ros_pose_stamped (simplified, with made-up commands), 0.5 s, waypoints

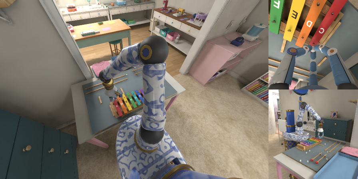R 418 90 92, 0 0 -100, 1 100 0, 8, tips 0 -12 146, 10 5 146, -11 6 146. Base. Camera 6 117 720, 53 -27 -80, -46 -89 0
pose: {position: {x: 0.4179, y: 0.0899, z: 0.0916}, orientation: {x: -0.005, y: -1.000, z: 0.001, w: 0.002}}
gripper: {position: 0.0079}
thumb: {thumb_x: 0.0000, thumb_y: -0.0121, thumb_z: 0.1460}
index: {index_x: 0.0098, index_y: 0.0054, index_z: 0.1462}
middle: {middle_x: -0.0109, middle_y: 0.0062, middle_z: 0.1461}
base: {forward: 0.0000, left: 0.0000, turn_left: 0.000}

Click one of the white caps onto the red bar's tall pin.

pose: {position: {x: 0.4113, y: 0.0882, z: 0.0770}, orientation: {x: -0.004, y: -1.000, z: -0.010, w: -0.026}}
gripper: {position: 0.0000}
thumb: {thumb_x: 0.0000, thumb_y: 0.0021, thumb_z: 0.1381}
index: {index_x: -0.0081, index_y: -0.0042, index_z: 0.1346}
middle: {middle_x: 0.0075, middle_y: -0.0042, middle_z: 0.1339}
